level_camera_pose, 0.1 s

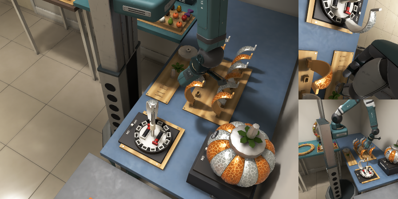R 170 760 680, 37 72 59, -84 53 -11, 7, tips 15 31 124, 16 62 126, 7 43 74. Base. Camera 978, 0 79 61, 100 0 0
R543690420537572559416553489007t500500500i500500500m500500500 B500500500

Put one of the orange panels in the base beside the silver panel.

R546690421538583541408536512008i500499499m500500499
